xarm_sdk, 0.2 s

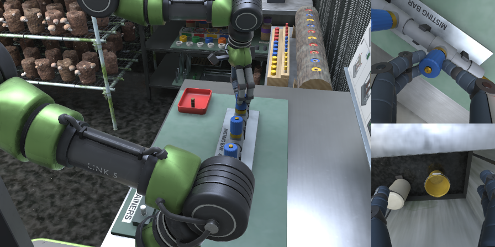R 625 -270 88, 0 0 -100, 100 0 0, 126, tips 0 -75 146, 12 74 147, -12 74 147. L 683 276 116, 12 -29 -95, -39 87 -31, 22, tips 0 20 145, 12 -18 147, -12 -19 146. Base. Camera 728 -550 617, -20 79 -58, 98 21 -4
right.set_servo_cartesian([624.5, -270.5, 88.1, -179.9, 0.0, 90.0])
right.set_gripper_position(850)
right.move_thumb(0.0, -74.9, 145.6)
right.move_index(11.5, 73.6, 146.7)
right.move_middle(-11.5, 73.6, 146.7)
left.set_servo_cartesian([682.9, 275.5, 116.1, -161.7, -0.4, -156.0])
left.set_gripper_position(149)
left.move_thumb(0.0, 20.3, 144.7)
left.move_index(11.5, -18.5, 146.7)
left.move_middle(-11.5, -19.2, 146.3)
base.move(0.0, 0.0, 0.0)

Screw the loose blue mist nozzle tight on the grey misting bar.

right.set_servo_cartesian([624.6, -270.3, 87.9, -179.9, 0.0, 90.0])
left.set_servo_cartesian([684.4, 276.5, 116.8, -161.9, 0.0, -194.0])
left.set_gripper_position(48)
left.move_thumb(0.0, 7.9, 140.2)
left.move_index(11.5, -9.4, 143.6)
left.move_middle(-11.5, -10.3, 143.2)
base.move(0.1, -0.1, 0.0)
